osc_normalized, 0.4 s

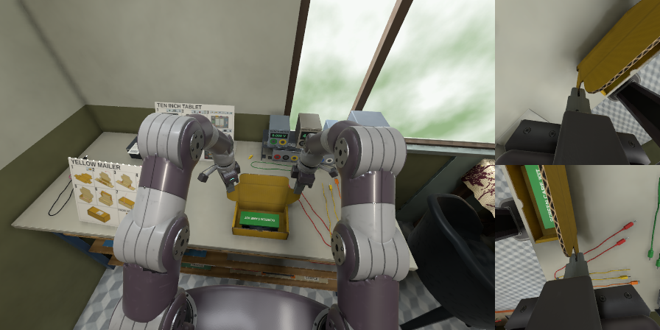R 505 -139 167, -3 7 -100, 100 0 -3, 2. L 488 120 169, 2 -6 -100, -85 -53 2, 2. Base. Camera 24 8 789, 69 7 -72, 10 -100 0

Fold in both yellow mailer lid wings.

[-0.090, 0.027, 0.008, -0.021, -0.018, -0.697, 0.99, -0.068, -0.076, 0.010, 0.011, -0.006, 0.665, 1.00, 0.000, 0.000, 0.000]
